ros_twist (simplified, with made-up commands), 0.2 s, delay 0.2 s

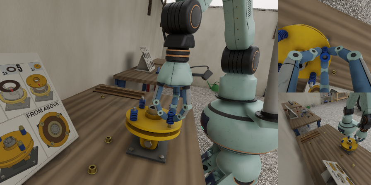R 225 368 964, -7 -1 -100, 16 99 -2, 17, tips 0 -16 146, 15 9 146, -15 8 146. Base. Camera 230 812 1145, 20 -94 -28, -97 -24 11

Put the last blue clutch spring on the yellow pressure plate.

twist: {linear: {x: 0.000, y: 0.000, z: -0.003}, angular: {x: 0.00, y: 0.00, z: 0.00}}
gripper: {position: 0.002}
thumb: {thumb_x: 0.000, thumb_y: 0.005, thumb_z: -0.004}
index: {index_x: 0.005, index_y: 0.000, index_z: 0.004}
middle: {middle_x: 0.000, middle_y: 0.000, middle_z: 0.000}
cmd_vel: {linear: {x: 0.000, y: 0.000}, angular: {z: 0.00}}
